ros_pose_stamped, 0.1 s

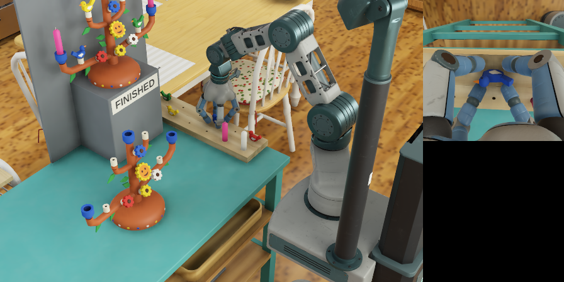R 575 -154 883, 6 0 -100, -69 72 -4, 40, tips 0 -30 158, 30 0 157, 0 29 157, -29 0 157. Base. Camera -417 1143 2072, 49 -62 -62, -79 -61 -1
pose: {position: {x: 0.5749, y: -0.1543, z: 0.8832}, orientation: {x: -0.374, y: 0.927, z: -0.012, w: 0.029}}
gripper: {position: 0.0403}
thumb: {thumb_x: 0.0000, thumb_y: -0.0298, thumb_z: 0.1576}
index: {index_x: 0.0298, index_y: 0.0000, index_z: 0.1575}
middle: {middle_x: 0.0000, middle_y: 0.0294, middle_z: 0.1570}
ring: {ring_x: -0.0295, ring_y: 0.0000, ring_z: 0.1571}
base: {forward: 0.0000, left: 0.0000, turn_left: 0.000}

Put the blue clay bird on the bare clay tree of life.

pose: {position: {x: 0.5749, y: -0.1543, z: 0.8833}, orientation: {x: -0.374, y: 0.927, z: -0.012, w: 0.029}}
gripper: {position: 0.0312}
thumb: {thumb_x: 0.0000, thumb_y: -0.0249, thumb_z: 0.1575}
index: {index_x: 0.0248, index_y: 0.0000, index_z: 0.1575}
middle: {middle_x: 0.0000, middle_y: 0.0254, middle_z: 0.1579}
ring: {ring_x: -0.0255, ring_y: 0.0000, ring_z: 0.1581}
base: {forward: 0.0000, left: 0.0001, turn_left: 0.000}
